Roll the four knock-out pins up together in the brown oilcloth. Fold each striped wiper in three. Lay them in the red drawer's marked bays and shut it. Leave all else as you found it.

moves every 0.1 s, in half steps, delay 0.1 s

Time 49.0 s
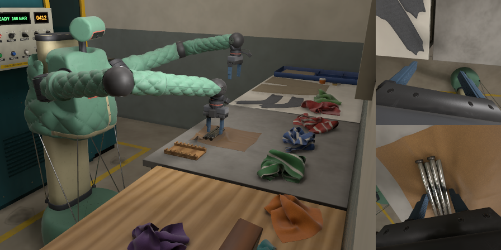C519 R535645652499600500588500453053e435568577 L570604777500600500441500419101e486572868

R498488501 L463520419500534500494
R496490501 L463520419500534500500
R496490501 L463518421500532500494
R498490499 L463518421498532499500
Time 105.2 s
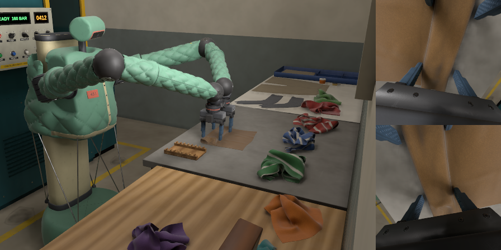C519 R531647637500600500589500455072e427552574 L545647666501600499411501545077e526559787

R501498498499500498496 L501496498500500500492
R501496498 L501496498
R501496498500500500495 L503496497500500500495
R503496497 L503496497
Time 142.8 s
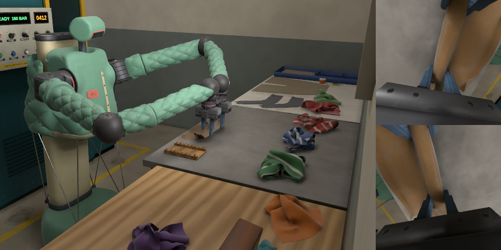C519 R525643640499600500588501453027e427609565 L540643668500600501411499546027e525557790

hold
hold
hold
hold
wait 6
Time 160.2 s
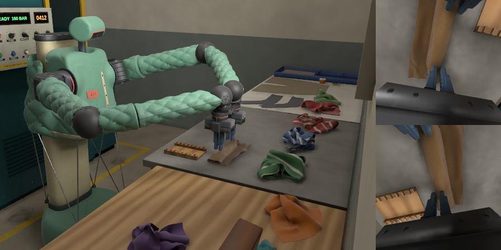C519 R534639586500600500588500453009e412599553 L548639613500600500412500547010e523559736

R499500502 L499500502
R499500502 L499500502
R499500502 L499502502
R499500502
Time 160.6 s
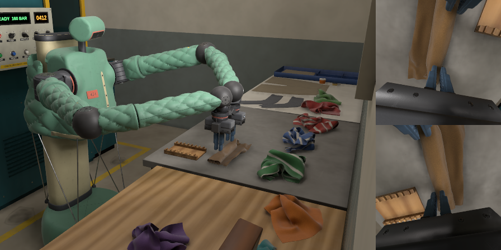C519 R534640586500600500588500453009e412600553 L548640613500600500412500547010e523560736

R499500502 L499500502
R499500502 L499500502
L499502502
R501500502 L499502502
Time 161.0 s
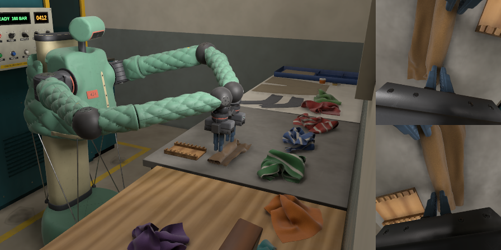C519 R534641586500600500588500453009e412600553 L548641613500600500412500547010e523560736

L499502502
R499500502
R499500502 L501500502
L499500502
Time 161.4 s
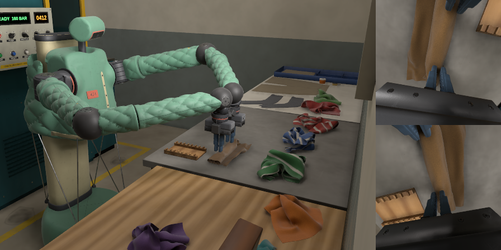C519 R534641586500600500588500453009e412600553 L548642614500600500412500547010e523561736

R499500502 L499502502
hold
hold
hold
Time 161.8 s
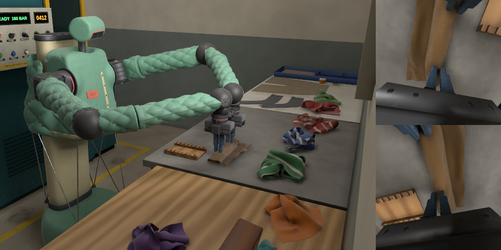C519 R534642586500600500588500453009e412601553 L548642614500600500412500547010e523561736

R498498501
R499500502 L499502502
R499500502
R499502502 L499500502
hold
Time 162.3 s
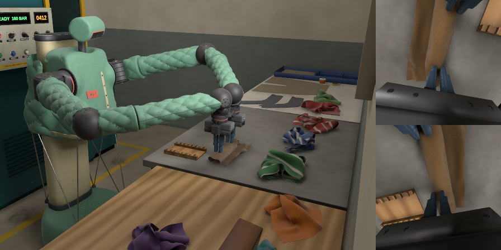C519 R534642586500600500588500453009e412601553 L548642614500600500412500547010e523561736

hold
R501498502 L501500502500500500497
R504498499 L502500501
R506500498 L506500498
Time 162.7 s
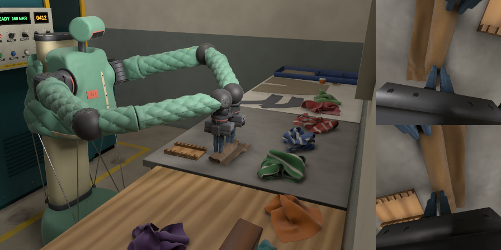C519 R534642586500600500588500453008e412601553 L549642613500600500412500547003e523561736

R506500498 L506500498500500500506
R506498500 L506498498
R506498500 L506498498
R506498498 L506498498
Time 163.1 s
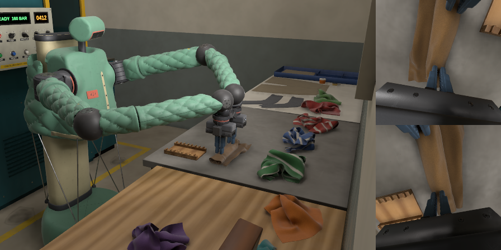C519 R535643585500600501588500453008e413601553 L550643613500600501412500547008e523562735

R506498498 L506500498
R506498498 L506500498
R506500498 L506502500
R506500498 L506502500
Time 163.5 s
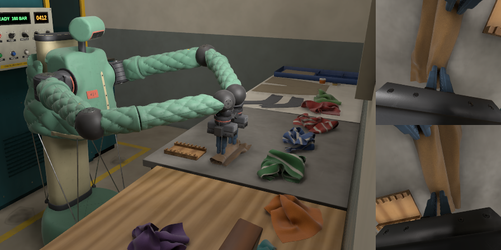C519 R537643584500600500588500453009e414601554 L551643612500600501412500547008e523563734

R506500498 L506500498
R506498498 L506498498
R506500498 L506498498
R506500498 L506498500
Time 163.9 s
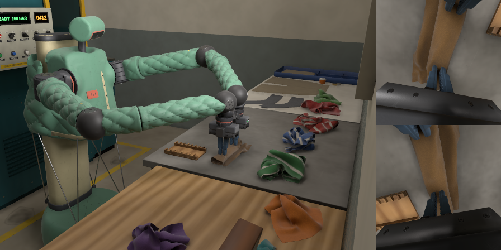C519 R538644583500600500588500453009e415601555 L553644611500600501412500547008e523564733

R506500498 L506500500
R506500498 L508500498
R506500500 L506500498
R506500498 L506502498
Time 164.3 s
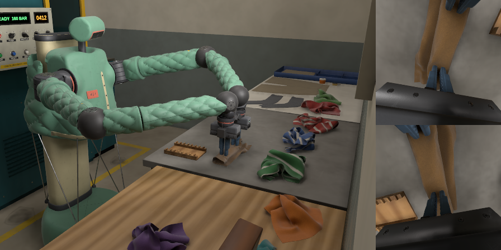C519 R540644582500600500588500453009e416601556 L554644610500600500412500547008e523565732

R506500498 L506502498
R508500498 L506502498
R508500500 L506504498
R506500500 L506502498
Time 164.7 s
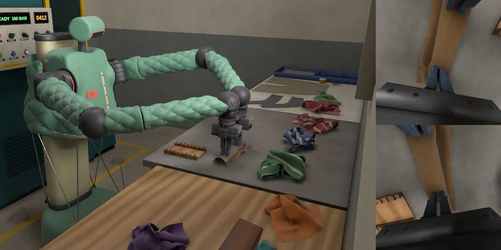C519 R541644582500600500588500453008e417601557 L556644610500600500412500547008e523566730

R506500498 L506502498
R506500498 L506502498
R506500498 L506502498
R506500498 L506502498
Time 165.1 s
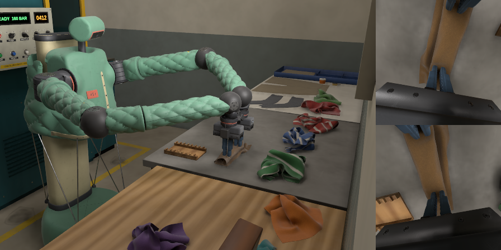C519 R543644581500600500588500453008e419601558 L557644609500600501412500547008e522566729

R506500498 L506500498
R504500499 L504502499
R502500501 L502500499500500500500
R501500502
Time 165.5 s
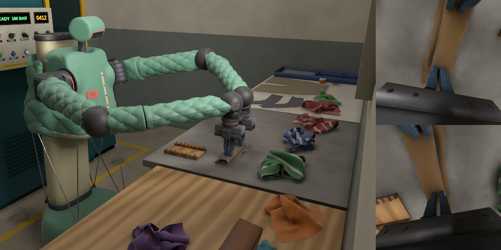C519 R544644580500600500588500453008e419601558 L558644608500600501412500547009e522567729

hold
hold
hold
hold
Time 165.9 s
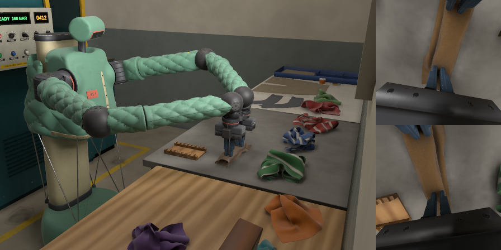C519 R544644580500600500588500453008e419601558 L559644608500600501412499547009e522567728

hold
hold
hold
hold
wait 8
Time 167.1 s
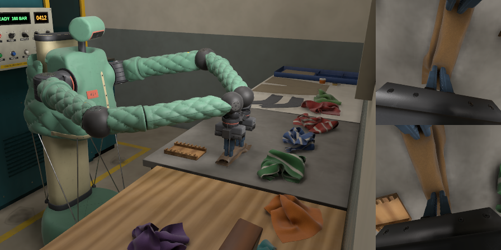C519 R544644580500600500588500453008e419601558 L559644608500600501412499547009e522567728

hold
hold
hold
hold
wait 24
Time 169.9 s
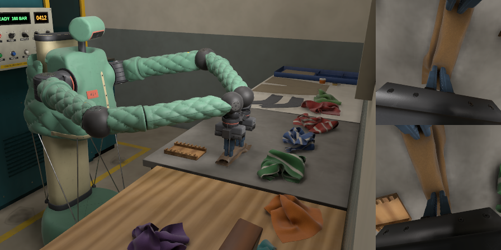C519 R544644580500600500588500453008e419601558 L559644608500600501412499547009e522567728

hold
hold
R499494502 L499494502
R497490503 L495488504
R490486507 L490484507
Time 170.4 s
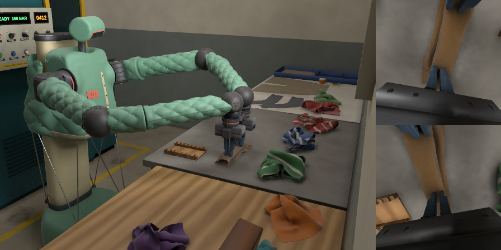C519 R544643580500600500588500453009e419600558 L558644608500600501412499547009e522567729

R483482512 L483482512
R479484513 L477484513
R477492513 L473492515
R479502513 L475502514
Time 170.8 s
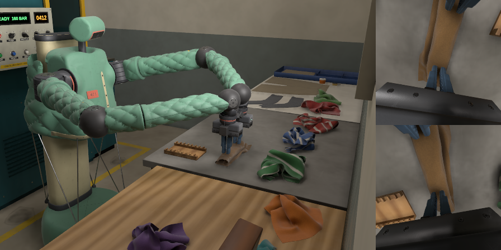C519 R541641582500600500588500453009e417600557 L555641610500600501412500547009e523565731

R483508512 L481508512e501510496
R488510508 L486510509
R493508504 L493506504
L497504503
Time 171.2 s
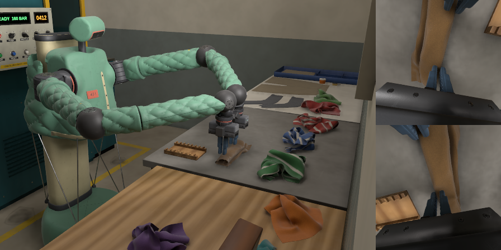C519 R538643584500600500588500453009e415601555 L552644612500600501412500547009e523564734

hold
hold
hold
hold
R499498502 L499498502
